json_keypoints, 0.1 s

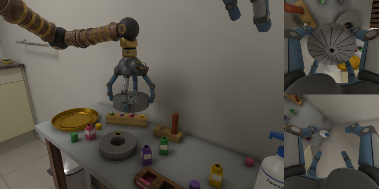R 643 -269 521, 50 -2 -87, 18 -98 13, 120, tips 0 -70 179, 70 0 179, 0 70 179, -70 0 179. L 564 165 198, 2 0 -100, -69 -72 -1, 152, tips 0 87 180, 87 1 179, 0 -84 179, -85 1 179. Camera 213 -441 469, 53 78 -34, 83 -56 1
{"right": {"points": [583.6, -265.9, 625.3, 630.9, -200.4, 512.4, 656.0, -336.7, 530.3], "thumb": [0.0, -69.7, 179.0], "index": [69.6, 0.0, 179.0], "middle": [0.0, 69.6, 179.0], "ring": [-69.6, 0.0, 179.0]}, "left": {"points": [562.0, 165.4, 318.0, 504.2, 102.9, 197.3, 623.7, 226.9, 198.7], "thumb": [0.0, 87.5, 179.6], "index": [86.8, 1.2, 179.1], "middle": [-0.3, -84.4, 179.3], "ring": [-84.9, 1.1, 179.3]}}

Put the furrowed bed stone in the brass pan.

{"right": {"points": [583.3, -266.0, 625.2, 630.7, -200.7, 512.2, 655.8, -336.8, 530.3], "thumb": [0.0, -69.6, 179.1], "index": [70.1, 0.0, 179.2], "middle": [0.0, 70.1, 179.2], "ring": [-70.1, 0.0, 179.2]}, "left": {"points": [534.8, 214.2, 322.0, 478.3, 160.3, 201.6, 593.3, 267.9, 202.5], "thumb": [0.0, 63.6, 179.4], "index": [47.1, 0.4, 176.5], "middle": [0.7, -48.1, 176.8], "ring": [-47.8, 1.7, 176.3]}}
